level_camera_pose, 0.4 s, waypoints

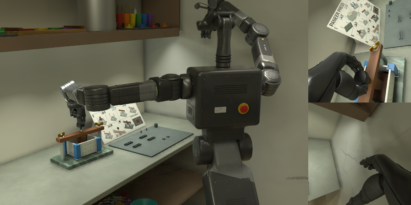R 303 107 2053, 0 100 0, -18 0 98, 96, tips 15 -12 123, 21 106 124, 4 106 125, -13 107 122, -28 104 102. L -372 511 1655, 1 100 1, -1 1 -100, 33, tips 15 -23 124, 23 -71 125, 6 -72 125, -10 -43 56, -22 -41 51. Base. Camera 1515, 0 24 97, 100 1 0
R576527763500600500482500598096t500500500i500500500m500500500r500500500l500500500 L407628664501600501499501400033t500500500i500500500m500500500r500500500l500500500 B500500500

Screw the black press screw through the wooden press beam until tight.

R576527764 L407627664501600501469501405019t503478494i499512497m500511497l501501501
